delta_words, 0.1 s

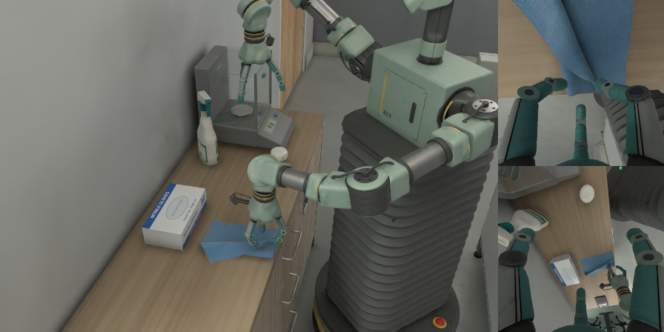R 5 693 1360, 0 100 0, 47 0 -88, 142, tips 0 -82 147, 71 41 147, -71 41 147. L 24 992 1018, 0 100 0, -17 0 99, 49, tips 0 33 146, 28 -16 147, -28 -17 146. Camera 1047, -1 59 81, 100 2 0

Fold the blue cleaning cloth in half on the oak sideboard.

R right 0 tipaway 0 L left 2 down 14 away 5 ccw 9 open 1t500500501i500500500m500500500
